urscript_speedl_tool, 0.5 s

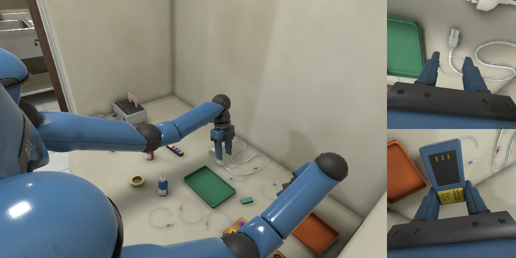R 381 599 543, 8 88 47, -50 -37 78, 47. L 158 652 773, 15 97 -19, 78 0 63, 44. Base. Camera 721, 2 57 82, 100 -4 0

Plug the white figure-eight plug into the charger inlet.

speedl(in_tool([0.000, 0.000, 0.000, 0.00, 0.00, 0.00]), a=5) # right
rq_move(154) # right
speedl(in_tool([0.001, 0.000, 0.010, 0.00, 0.00, 0.00]), a=5) # left
rq_move(136) # left
set_base([0.000, 0.000, 0.000])
